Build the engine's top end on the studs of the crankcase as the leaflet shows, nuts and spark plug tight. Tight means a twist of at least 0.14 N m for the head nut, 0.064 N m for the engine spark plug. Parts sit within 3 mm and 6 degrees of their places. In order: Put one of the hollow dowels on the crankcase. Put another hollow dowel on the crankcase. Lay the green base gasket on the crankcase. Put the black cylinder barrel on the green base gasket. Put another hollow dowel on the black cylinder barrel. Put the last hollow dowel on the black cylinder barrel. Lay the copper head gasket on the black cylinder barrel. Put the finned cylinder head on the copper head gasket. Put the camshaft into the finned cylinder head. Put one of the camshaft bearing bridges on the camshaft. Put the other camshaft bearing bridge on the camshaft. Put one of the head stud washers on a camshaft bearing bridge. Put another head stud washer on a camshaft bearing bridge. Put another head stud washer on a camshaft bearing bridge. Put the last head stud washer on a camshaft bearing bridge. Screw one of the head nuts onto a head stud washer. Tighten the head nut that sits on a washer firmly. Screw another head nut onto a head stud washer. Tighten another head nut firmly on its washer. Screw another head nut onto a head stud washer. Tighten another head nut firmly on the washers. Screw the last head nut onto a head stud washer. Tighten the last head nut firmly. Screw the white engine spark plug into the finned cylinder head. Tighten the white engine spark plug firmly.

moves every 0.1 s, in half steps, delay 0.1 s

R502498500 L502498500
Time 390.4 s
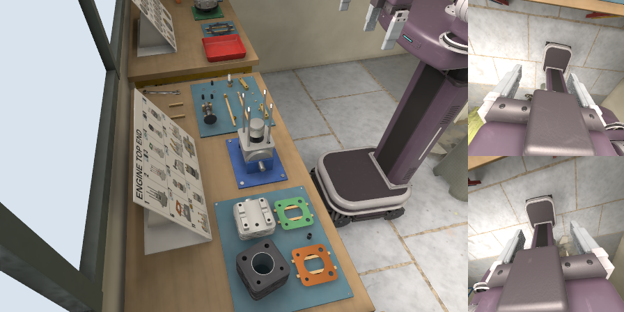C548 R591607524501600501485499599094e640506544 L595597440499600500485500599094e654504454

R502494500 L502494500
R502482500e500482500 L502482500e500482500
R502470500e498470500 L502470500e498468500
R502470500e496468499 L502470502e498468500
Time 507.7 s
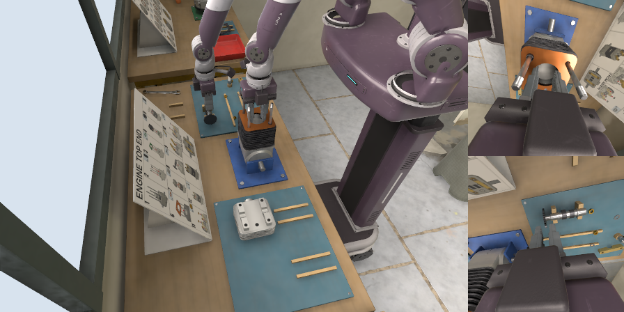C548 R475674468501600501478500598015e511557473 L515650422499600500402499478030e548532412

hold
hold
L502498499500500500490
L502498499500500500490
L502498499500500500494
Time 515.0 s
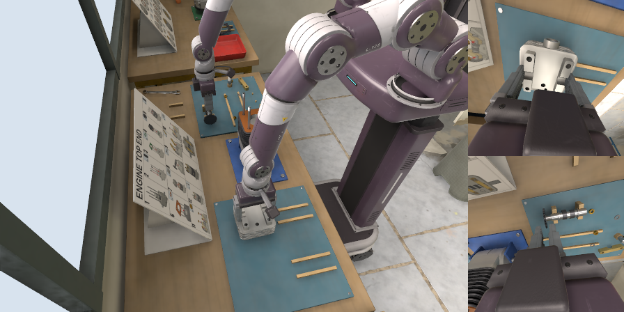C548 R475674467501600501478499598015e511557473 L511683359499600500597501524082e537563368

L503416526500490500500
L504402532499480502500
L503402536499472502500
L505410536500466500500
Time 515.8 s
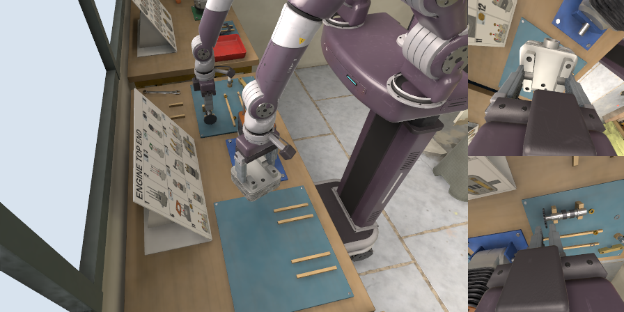C548 R475674468501600501478499598015e511557473 L512649372499600500582501557082e547533380

L504410538500464500500
L504412538500466500500
L503410536500464500500
L503412536500464500500
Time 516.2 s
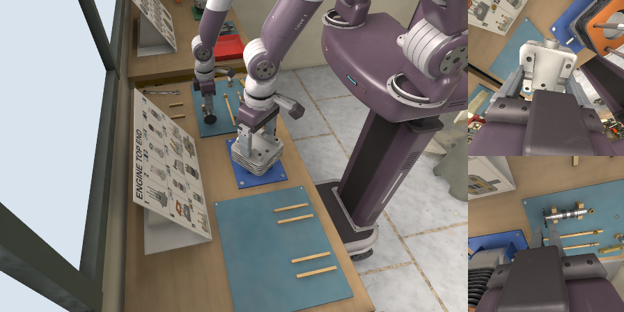C548 R475674468501600501478499598015e511557473 L513631381500600500564501577082e555521386

L503418542501466502500
L503430549501466502500
L505446559500464500500
L506462570500464500500
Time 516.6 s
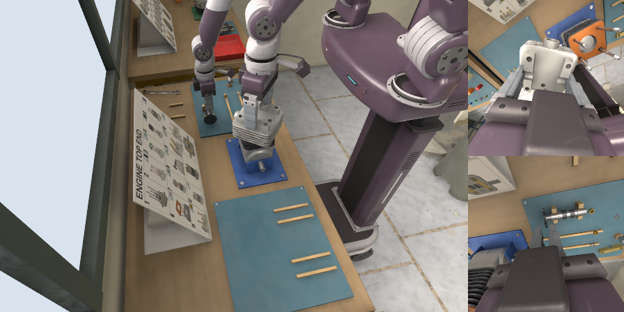C548 R475674468501600501478499598015e511557473 L513616390499600500541500591082e564512391

L505474580499464502500
L506482585501466502500
L508490585502466501500
L507494581502464501500
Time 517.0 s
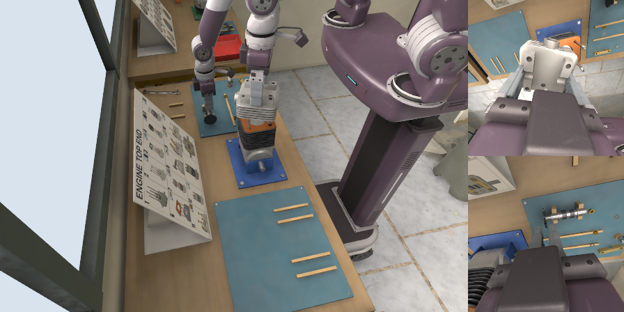C548 R475674468501600501478500598015e511557473 L514613407499600500515500599082e567511398

L506500568502464501500
L506502554502466501500
L505504535500468500500
L503502519499472502500
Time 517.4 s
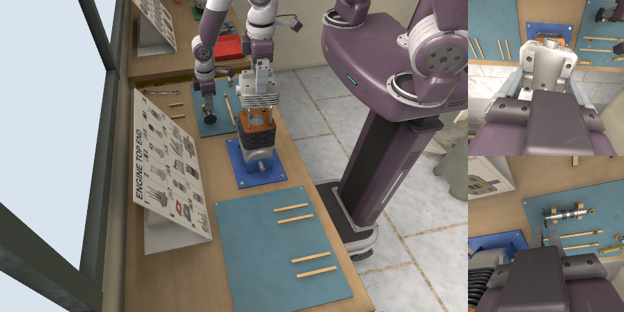C548 R475674468501600501478500598015e511557473 L515615421500600500488500599082e566512405

L502498509501484502500
hold
hold
hold
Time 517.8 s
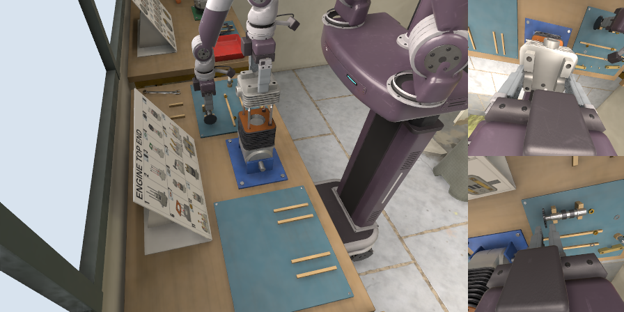C548 R475674468501600501478500598015e511557473 L515616423499600500479499598082e566513407

hold
L502494499
L502496499
L502500499
L502504499
L504506499
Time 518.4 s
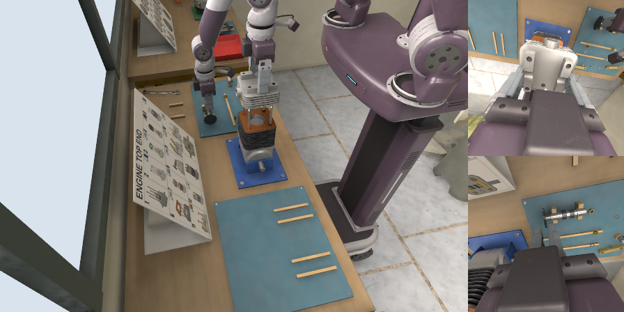C548 R475674468501600501478500598015e511557473 L515617423499600500479499598082e565513407

L504504499500498500500
L504500499
L502496499
hold
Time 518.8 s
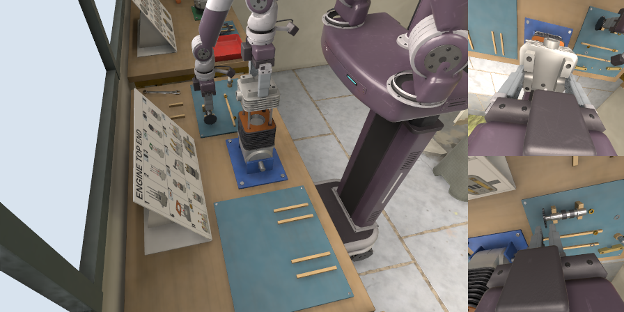C548 R475674468501600501478500598015e511557473 L515620423499600500478499597082e564514407

hold
R502504499 L502494499
R502510499 L502498499
R503520497 L504508499
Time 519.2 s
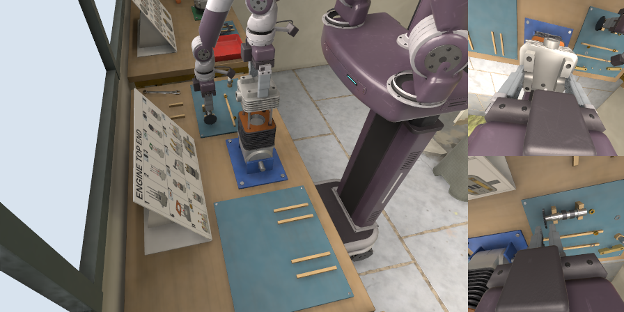C548 R475675468501600501478500598015e511558473 L515620422499600500478499598082e564515407

R503528497 L504518501
R503532497500502500500 L502528499
R503532497 L502534499
R502528499 L502536499
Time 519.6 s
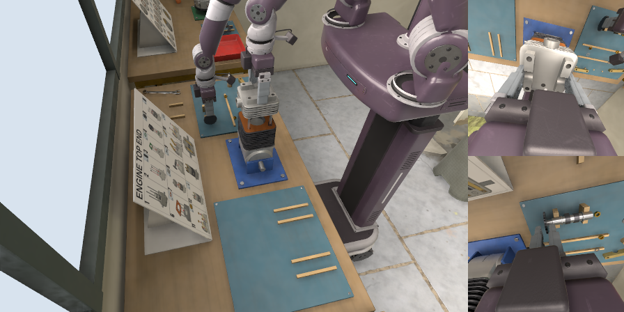C548 R475682467502600501479500598015e510563472 L515627422499600500478499598082e561517408

R502520499 L502536501
R500512500 L502532501
R502506501 L502526499500500500500
L502516499
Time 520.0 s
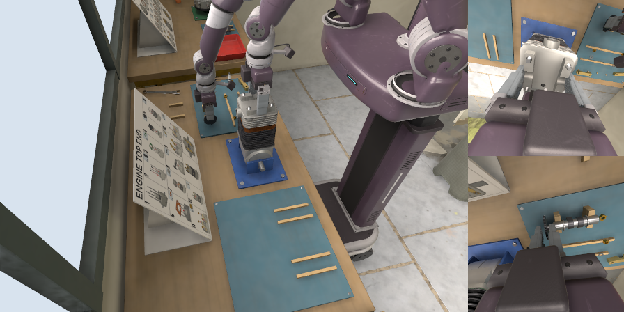C548 R475686467501600501479500598015e509568472 L515636422499600500478500598082e556522409

R502498499499500502485 L504508499
L504502499
L504498499
L502496499
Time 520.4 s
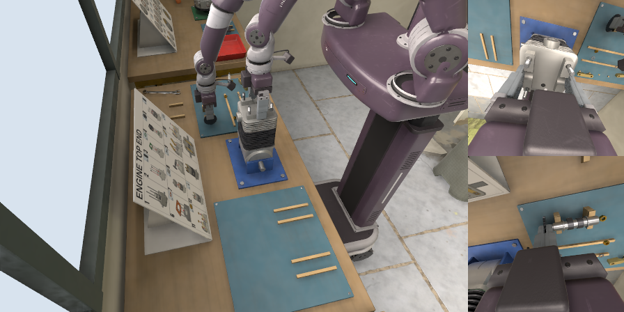C548 R475686467501600500479500598003e509568472 L515639422499600500478500598082e554525410

hold
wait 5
R503496497
hold
R503496497
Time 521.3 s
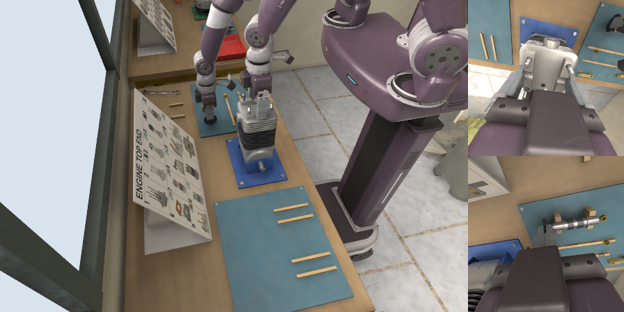C548 R475686467501600500479500598003e509568472 L515639422500600500478500598082e554525410

R502496499500500500500
hold
L502500499500500500512
hold
hold
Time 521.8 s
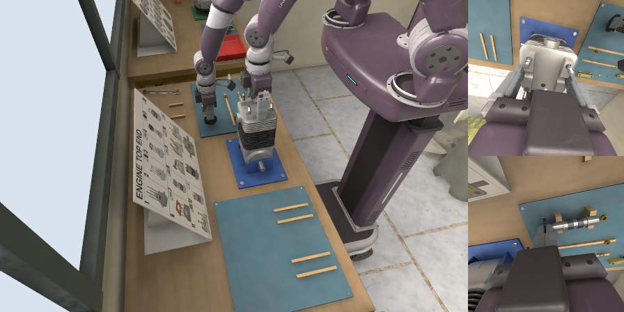C548 R475686467501600500479500598003e509568472 L515640422500600500478500598094e553525410

hold
L502496499
L504488501
R502496499 L504476501
R502486499 L502456499
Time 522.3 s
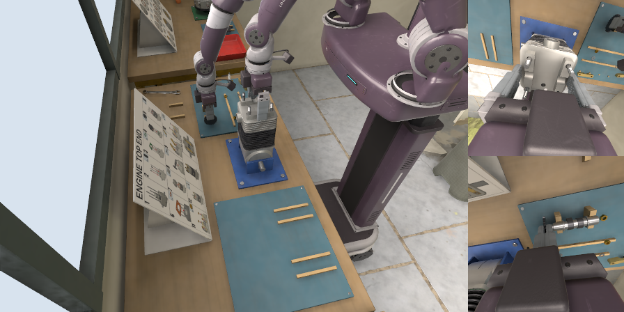C548 R475686467501600500479500598003e509568472 L515639422500600500478500598094e554525410

R502472499 L504438495
R502448501 L507430483500492500500
R504426499 L508436469500484500500
R505408495 L511456445500478500500
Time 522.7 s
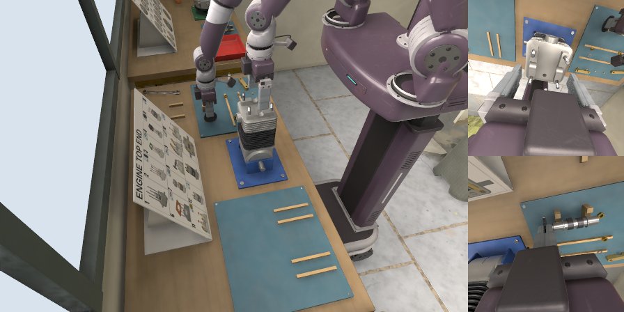C548 R475681467501600500479500598003e510563472 L515627421499600500476500597094e560518407

R509398490 L516480426500474500500
R516398479 L518498410500472500500
R522402471 L519508399498472499500
R529404462 L520512398498474499500
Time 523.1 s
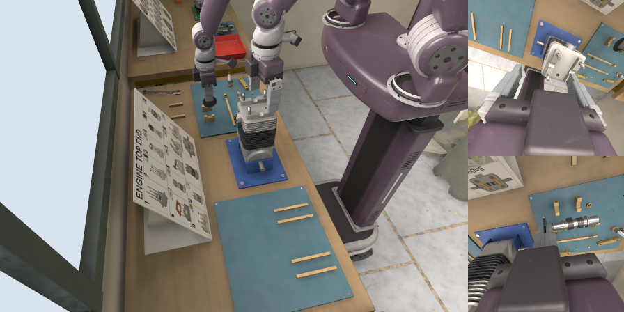C548 R477661464500600500479500598003e515546471 L518622407499600501458499591094e565513399

R534406458 L520512398498474499500
R537408454e527462491 L520512398498472499500e493498450
R537408454e550438483 L522512398498472499500e493498473
R537406454 L520512398498472501500e499508450
